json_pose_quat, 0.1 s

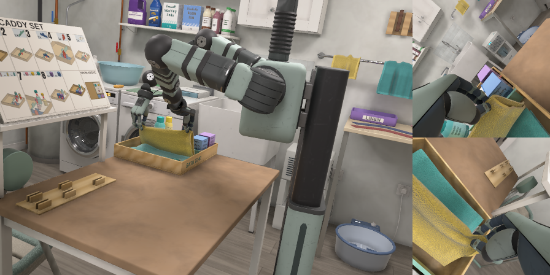R 568 -216 118, -3 -25 -97, 18 95 -25, 0, tips 15 38 102, 19 50 105, 1 44 102, -8 36 47. L 367 -200 140, -4 -20 -98, 19 96 -20, 0, tips 13 -37 102, 17 -50 105, 3 -50 105, -10 -44 102. Base. Camera -5 1128 480, 21 -95 -25, -96 -25 12
{"right": {"position": [0.568, -0.216, 0.118], "rotation": [0.004, -0.092, -0.988, 0.126], "gripper": 0.000, "thumb": [0.015, 0.038, 0.102], "index": [0.019, 0.050, 0.105], "middle": [0.001, 0.044, 0.102], "ring": [-0.008, 0.036, 0.047]}, "left": {"position": [0.367, -0.200, 0.140], "rotation": [0.009, -0.096, -0.990, 0.100], "gripper": 0.000, "thumb": [0.013, -0.037, 0.102], "index": [0.017, -0.050, 0.105], "middle": [0.003, -0.050, 0.105], "ring": [-0.010, -0.044, 0.102]}, "base": [0.000, 0.000, 0.000]}

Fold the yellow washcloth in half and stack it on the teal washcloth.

{"right": {"position": [0.570, -0.209, 0.114], "rotation": [0.005, -0.092, -0.987, 0.132], "thumb": [0.018, 0.064, 0.085], "index": [0.017, 0.032, 0.097], "middle": [0.004, 0.034, 0.095]}, "left": {"position": [0.368, -0.190, 0.136], "thumb": [0.018, -0.065, 0.084], "index": [0.017, -0.027, 0.094], "middle": [0.004, -0.039, 0.100], "ring": [-0.010, -0.043, 0.102]}}
